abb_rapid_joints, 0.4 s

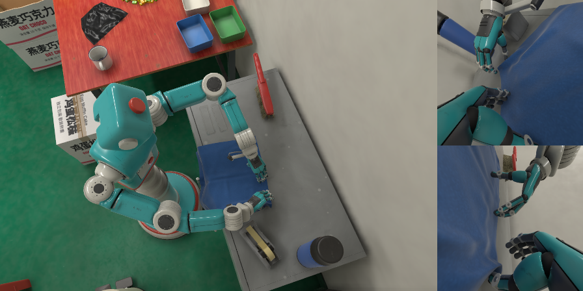R joints 77 -2 -60 36 98 -39 -84, 509 86 824, 50 27 -82, 3 94 33, 36, tips 10 8 82, 14 54 83, 2 54 83, -9 53 81, -18 54 73. L joints 107 55 -116 95 84 -33 15, 432 170 810, 2 -2 -100, -87 50 -2, 63, tips 10 8 81, 14 -70 82, 3 -70 82, -8 -70 80, -18 -68 68. Torso joints 251. Camera 523 -181 1908, -22 33 -92, 89 46 -5
T_ROB_R: MoveAbsJ [77.0,-2.0,-60.0,35.9,98.0,-38.8,-83.7], vmax, fine, tool0;
T_ROB_R: g_MoveTo 36.1;
T_ROB_R: Set_thumb [9.9,7.9,81.8];
T_ROB_R: Set_index [13.8,54.1,82.5];
T_ROB_R: Set_middle [2.5,53.5,82.5];
T_ROB_R: Set_ring [-8.7,53.2,80.6];
T_ROB_R: Set_little [-18.5,53.8,72.8];
T_ROB_L: MoveAbsJ [106.7,55.1,-115.6,95.0,84.1,-33.2,14.5], vmax, fine, tool0;
T_ROB_L: g_MoveTo 63.4;
T_ROB_L: Set_thumb [10.2,7.9,81.3];
T_ROB_L: Set_index [14.0,-69.7,82.0];
T_ROB_L: Set_middle [2.8,-69.9,82.5];
T_ROB_L: Set_ring [-8.2,-70.2,80.1];
T_ROB_L: Set_little [-18.1,-68.4,67.7];
Set_torso [251.0];

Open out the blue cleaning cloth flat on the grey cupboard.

T_ROB_R: MoveAbsJ [77.4,-0.7,-60.7,38.1,97.4,-39.0,-81.5], vmax, fine, tool0;
T_ROB_R: g_MoveTo 36.2;
T_ROB_R: Set_thumb [9.8,8.0,81.6];
T_ROB_R: Set_index [14.0,54.1,83.1];
T_ROB_R: Set_middle [2.4,54.1,82.5];
T_ROB_R: Set_ring [-8.6,54.6,80.3];
T_ROB_R: Set_little [-18.4,55.1,72.4];
T_ROB_L: MoveAbsJ [106.6,55.2,-115.7,95.0,84.0,-33.0,14.6], vmax, fine, tool0;
T_ROB_L: Set_thumb [9.2,7.9,81.3];
T_ROB_L: Set_index [14.0,-69.2,82.0];
T_ROB_L: Set_middle [2.8,-70.1,82.5];
T_ROB_L: Set_ring [-8.1,-69.8,80.6];
T_ROB_L: Set_little [-18.0,-68.7,67.9];
